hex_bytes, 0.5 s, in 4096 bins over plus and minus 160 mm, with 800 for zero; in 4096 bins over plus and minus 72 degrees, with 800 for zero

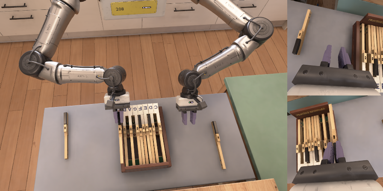R -75 752 291, 7 69 -72, -99 0 -10, 10. L 210 775 295, 6 67 -74, -100 -1 -8, 23. Camera 871, 3 88 47, 100 -3 0

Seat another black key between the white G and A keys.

7F758286E800800800FFF82F2938987EC7F4813C23
